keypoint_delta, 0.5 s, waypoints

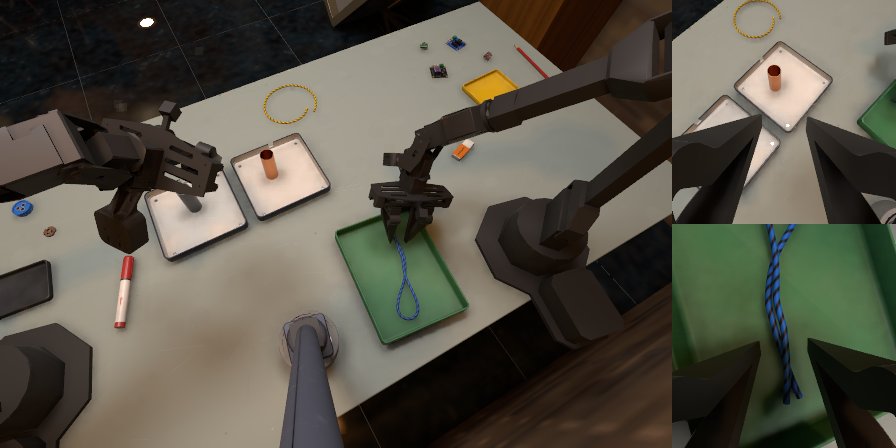R 122 620 288, -16 87 -46, -96 -25 -14, 32. L -183 399 306, 24 80 55, 91 1 -42, 30. Camera 1448, 0 89 45, 100 0 0

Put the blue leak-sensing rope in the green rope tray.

R502496500511500499501500498 L500500501497499501505499497
